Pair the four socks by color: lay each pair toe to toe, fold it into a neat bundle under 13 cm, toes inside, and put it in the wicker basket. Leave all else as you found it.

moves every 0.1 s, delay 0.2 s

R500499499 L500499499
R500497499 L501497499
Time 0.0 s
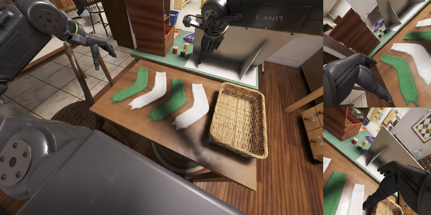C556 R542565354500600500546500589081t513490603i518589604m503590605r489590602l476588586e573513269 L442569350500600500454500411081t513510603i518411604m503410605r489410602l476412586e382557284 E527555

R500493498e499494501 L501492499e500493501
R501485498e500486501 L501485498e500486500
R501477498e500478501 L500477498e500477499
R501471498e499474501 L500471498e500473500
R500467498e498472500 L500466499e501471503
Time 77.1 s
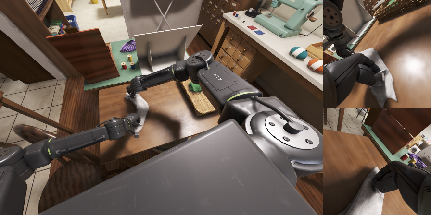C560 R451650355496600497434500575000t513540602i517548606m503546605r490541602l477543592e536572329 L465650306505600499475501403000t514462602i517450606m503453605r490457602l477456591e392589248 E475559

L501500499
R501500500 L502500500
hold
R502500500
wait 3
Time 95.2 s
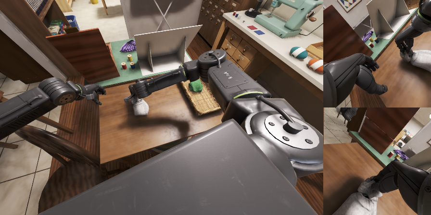C560 R458638345484599504454489588001t512531605i517544606m505545608r489538602l476539592e547571330 L424617328511599501496501400050t513492604i518430605m503430605r490429602l477428592e378564241 E475559

R511515466505516504500e462483504
R509516477505512502500e438451508
R508510491504508500500e445445508
Re466466502
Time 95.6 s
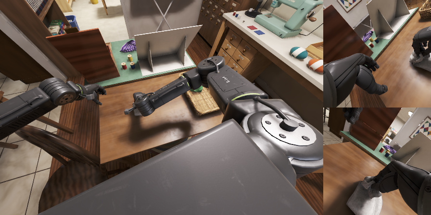C560 R463639334480597513472481594001t512531605i517544606m505546608r489538602l476539592e545576329 L424617328510599500496501400050t513492604i518430605m503430605r490429602l477428592e378564241 E475559

hold
L502499499
hold
R501500500
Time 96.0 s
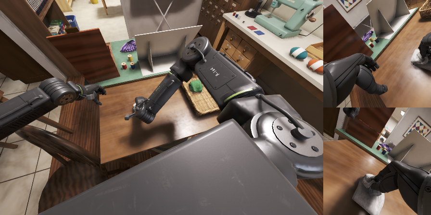C560 R465642330480596519481477595001t512531605i517544606m505546608r489538602l476539592e532562331 L424617328511599500496501400050t512492604i518430605m503430605r490429602l477428592e379564241 E475559

hold
R500500500
hold
R500500500
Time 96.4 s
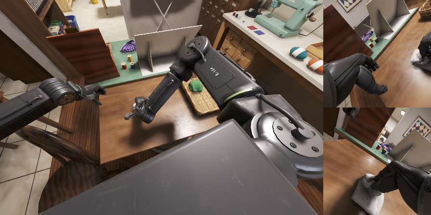C560 R465642331480596519481477595001t512531605i517544606m505546608r489538602l476539592e532562331 L424617328511599501496501400050t513492604i518430605m503430605r490429602l477428592e379564241 E475559

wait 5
R502499498t504527488i499485493m499488493r500501500l500501500
R502499496499500500500t503520493i500490496m499491495r500502500l500503500
R502499494498500499500t502504498i500502499m500502498r500506499l500510500
R502499494497500498500t501503499i499501499m501500497r500506500l500506500
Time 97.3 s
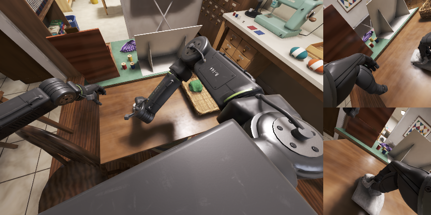C560 R465642331480596519481477595001t511531605i518544606m502546608r489539602l477540592e531562331 L424617328511599501496501400050t513492604i518430605m503430605r490429602l477428592e379564241 E475559

R502501493495498496500t501497499i499507499m501505498r500509500l500508500
R502504492494496494500t501499499i499502499m500501498r500505501l500503500
R503505487493495493500t501494499i499508499m501506499r500508501l499507500
R504505481494496494500t500490500i500510500m500509500r500511500l500509500
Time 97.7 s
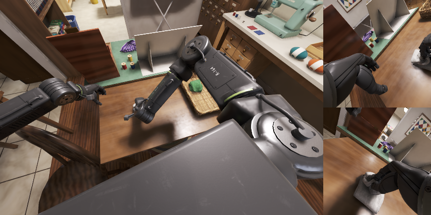C560 R466643328483597514479482596006t513530605i518549605m503549605r489547602l476549592e532561331 L424617328511599501496501400050t513492604i518430605m503430605r490429602l477428592e379564241 E475559

R506503474496497496500t500485500i500514500m500513500r500514500l501512500e492501498
R507502470t500484500i500514500m500515500r500516500l501517500e486499497
R507499469i500510500m500511500r500511500e477489496
R507494471500498501500t499500500i500499500m500500501r500501500l500501499e472477495
